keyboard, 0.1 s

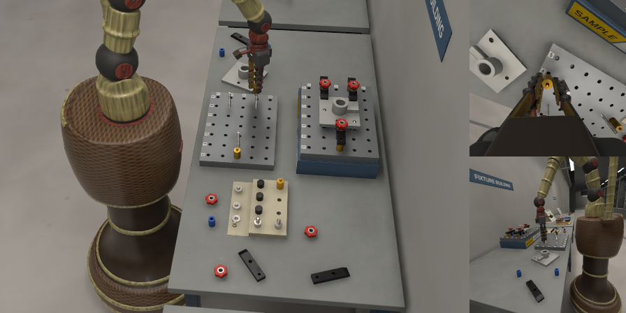R 77 1330 1550, -1 100 -1, 42 0 -91, 22. Base. Camera 1427, 0 74 67, 100 0 0

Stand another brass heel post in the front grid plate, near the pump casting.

> f1 w1 x9
